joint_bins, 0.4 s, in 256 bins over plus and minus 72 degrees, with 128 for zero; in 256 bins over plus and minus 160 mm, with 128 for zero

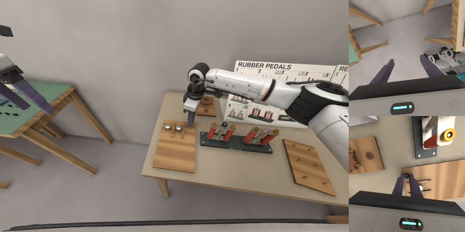R joints 81 21 -88 79 -98 88 -6, 519 -91 38, 0 0 -100, -90 44 0, 19. L joints -34 114 40 91 110 -93 4, 434 453 229, 0 0 -100, -22 -98 0, 92. Torso joints 380. Base. Head -1 48. Camera 149 -1 497, 67 -1 -75, -2 -100 0

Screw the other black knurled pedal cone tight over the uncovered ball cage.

137 146 132 143 136 137 74 1 128 128 128 128 128 128 128 183 128 128 128 128 128 128
